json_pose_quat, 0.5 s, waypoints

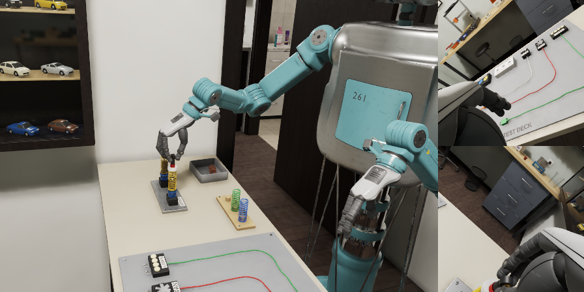R 554 -373 170, 1 1 -100, 93 -36 0, 10, tips 15 32 124, 24 56 126, 6 58 125. L 402 162 173, 0 0 -100, -100 0 0, 96, tips 15 12 123, 21 -106 124, 4 -106 125. Base. Camera 1147 507 645, -61 -69 -38, -76 64 6
{"right": {"position": [0.554, -0.373, 0.170], "rotation": [0.001, -0.826, -0.564, -0.005], "gripper": 0.010, "thumb": [0.015, 0.032, 0.124], "index": [0.024, 0.056, 0.126], "middle": [0.006, 0.058, 0.125]}, "left": {"position": [0.402, 0.162, 0.173], "rotation": [0.000, -0.707, 0.707, 0.000], "gripper": 0.096, "thumb": [0.015, 0.012, 0.123], "index": [0.021, -0.106, 0.124], "middle": [0.004, -0.106, 0.125]}, "base": [0.000, 0.000, 0.000]}

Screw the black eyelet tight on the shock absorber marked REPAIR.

{"right": {"position": [0.553, -0.373, 0.177], "rotation": [0.002, -0.822, -0.569, 0.000], "gripper": 0.028, "thumb": [0.015, 0.025, 0.124], "index": [0.024, 0.068, 0.125], "middle": [0.006, 0.068, 0.126]}}
